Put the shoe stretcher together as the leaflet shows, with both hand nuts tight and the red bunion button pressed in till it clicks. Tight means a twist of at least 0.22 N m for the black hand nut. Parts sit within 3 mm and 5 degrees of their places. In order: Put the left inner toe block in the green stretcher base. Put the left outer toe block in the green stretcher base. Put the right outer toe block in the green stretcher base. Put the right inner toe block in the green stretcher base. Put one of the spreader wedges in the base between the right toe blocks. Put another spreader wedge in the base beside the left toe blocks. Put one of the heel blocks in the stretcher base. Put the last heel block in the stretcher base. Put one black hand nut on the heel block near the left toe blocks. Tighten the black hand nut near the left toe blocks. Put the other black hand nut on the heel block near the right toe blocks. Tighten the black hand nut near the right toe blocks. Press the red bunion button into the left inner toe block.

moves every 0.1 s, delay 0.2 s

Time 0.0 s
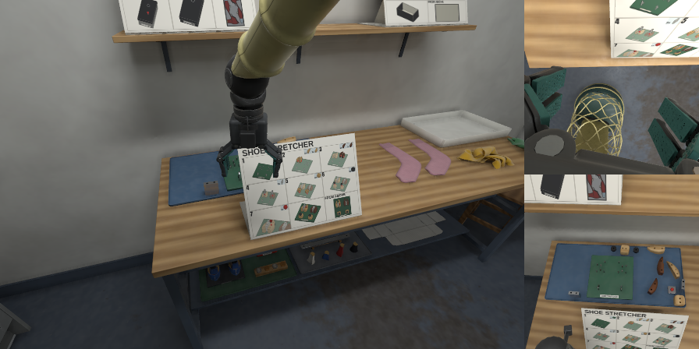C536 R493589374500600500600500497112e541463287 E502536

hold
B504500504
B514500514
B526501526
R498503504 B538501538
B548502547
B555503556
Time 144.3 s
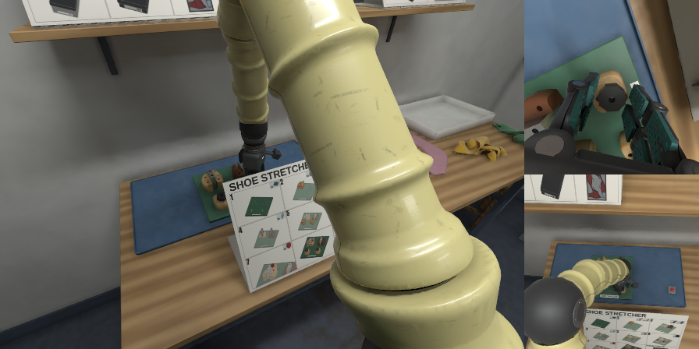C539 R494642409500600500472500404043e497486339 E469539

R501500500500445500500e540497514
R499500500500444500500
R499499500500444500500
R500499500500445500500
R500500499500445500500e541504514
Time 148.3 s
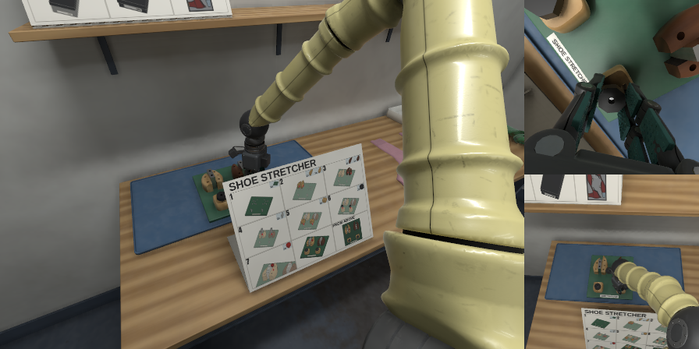C539 R494642409499600500550501587031e558494359 E469539

R500499500500557499500
R500499500499557499500
R500499500499557499500
R500499500500557499500e458494486
R500499500500558499500
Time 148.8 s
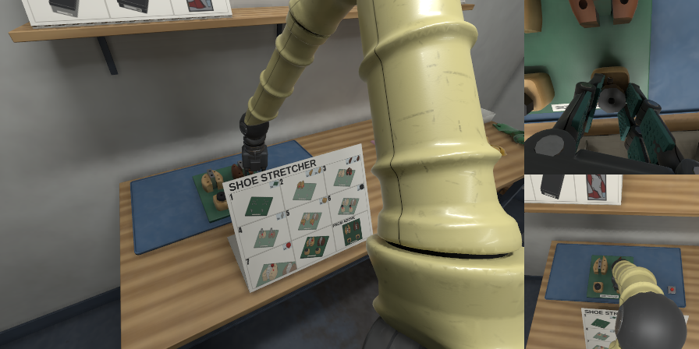C539 R494642409499600500600501495031e535486352 E469539

R500499500500557499500
R499499500500557498500
R499499500500557498500e456502485
R499499500499553499500
R500499500499545500500
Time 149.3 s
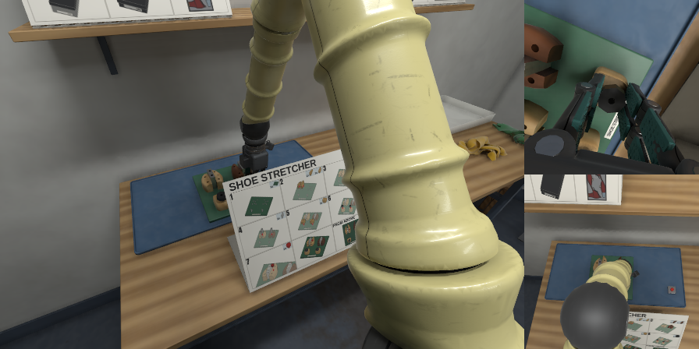C539 R494642409499600500540501408031e513484344 E469539

R499499500500537499500
R499500500500531499500
R499500500500522500500
R499500500500511500500
hold
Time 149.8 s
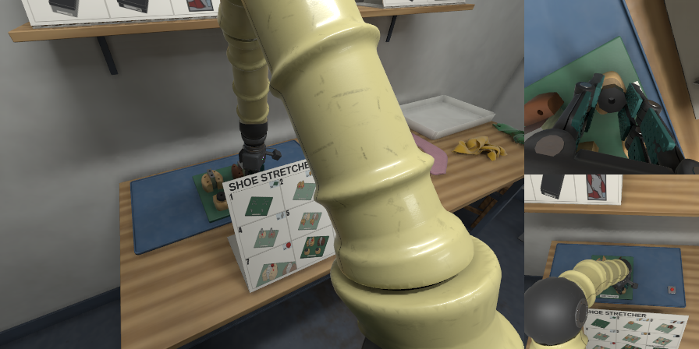C539 R495642409500600500463500407031e497486339 E469539

hold
R499500500500502500513
hold
hold
R500500499
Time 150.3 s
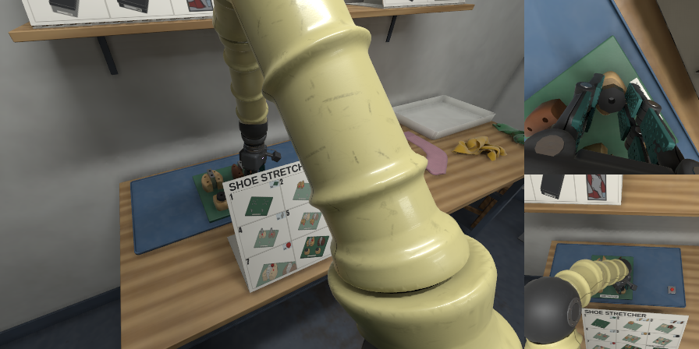C539 R494642409500600500455500410031e495486338 E469539

R500493499
R500481499
R510474504500498500500
R526474513500495500500
R541482521500493500500
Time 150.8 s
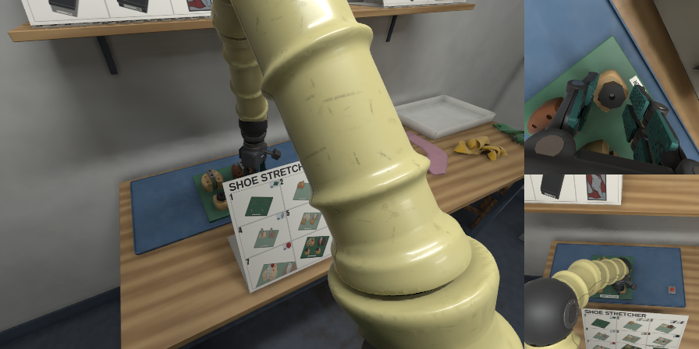C539 R494638409500600500454500411044e495484335 E469539

R548492525500492500500
R550499525500491500500
R550501526500491500500e542505523
R550504526500491500500e542508523
R550507525500492499500e539510522
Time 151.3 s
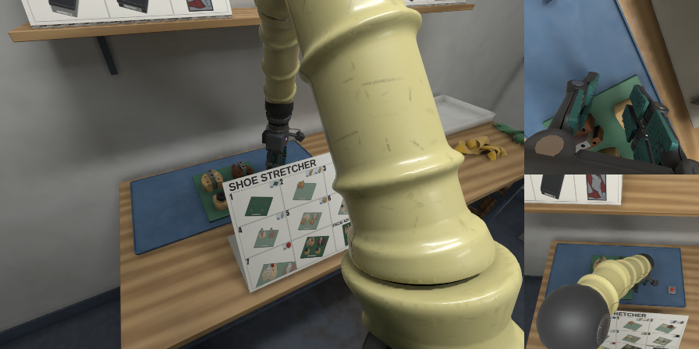C539 R516630420500600500466500406044e512481341 E469539

R549509525500492499500e538512522
R549510525501491500500e537514521
R545513523501492500500e534516520
R539515519500493499500e530517519
R529516515500495499500e522516516
